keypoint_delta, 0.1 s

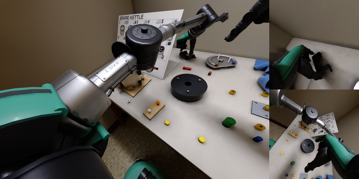R 212 100 162, 0 100 0, -60 0 80, 72, tips 15 -12 123, 15 106 124, 6 44 74, -10 40 67, -21 39 60. L 254 322 569, -2 100 0, 20 0 -98, 56, tips 15 3 124, 16 -93 127, 6 -44 74, -10 -40 66, -21 -39 60. Base. Head 44 34. Camera 356, -15 71 69, 98 20 0

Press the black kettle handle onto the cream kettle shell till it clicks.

R500500499497499505502499497t500500500i500500500m500500500r500499500l500500500 L500510499499500505501500494t500494500i500496498m500501500r500499500l501500500
